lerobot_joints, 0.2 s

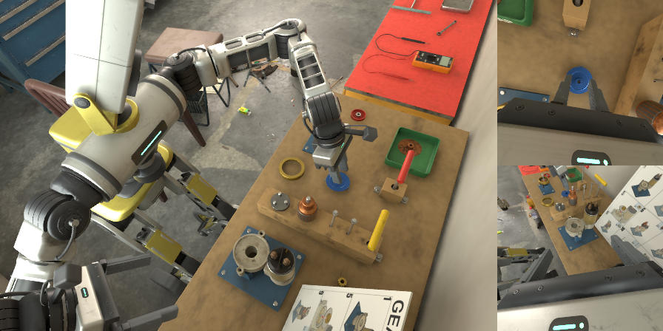R joints 12 65 38 135 -65 88 -22, 313 -243 216, 47 67 -58, 88 -40 25, 110. L joints 94 47 -88 104 -101 84 54, 502 192 56, 31 -2 -95, -7 -100 0, 32. Torso joints 281. Base. Camera 559 -257 731, -34 46 -82, 88 46 -11
{"right_j1.pos": 11.7, "right_j2.pos": 64.8, "right_j3.pos": 38.1, "right_j4.pos": 135.0, "right_j5.pos": -64.8, "right_j6.pos": 88.1, "right_j7.pos": -21.8, "right_grip.pos": 100, "left_j1.pos": 94.2, "left_j2.pos": 47.1, "left_j3.pos": -87.9, "left_j4.pos": 104.3, "left_j5.pos": -100.5, "left_j6.pos": 83.7, "left_j7.pos": 53.7, "left_grip.pos": 29, "t1.pos": 280.8, "forward.pos": 0.0, "left.pos": 0.0, "turn_left.pos": 0.0}

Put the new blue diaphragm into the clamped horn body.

{"right_j1.pos": 11.7, "right_j2.pos": 64.8, "right_j3.pos": 38.0, "right_j4.pos": 135.0, "right_j5.pos": -64.9, "right_j6.pos": 88.1, "right_j7.pos": -21.8, "right_grip.pos": 100, "left_j1.pos": 93.0, "left_j2.pos": 47.2, "left_j3.pos": -88.4, "left_j4.pos": 104.5, "left_j5.pos": -101.6, "left_j6.pos": 82.7, "left_j7.pos": 54.0, "left_grip.pos": 29, "t1.pos": 280.8, "forward.pos": -0.1, "left.pos": 0.0, "turn_left.pos": 0.0}
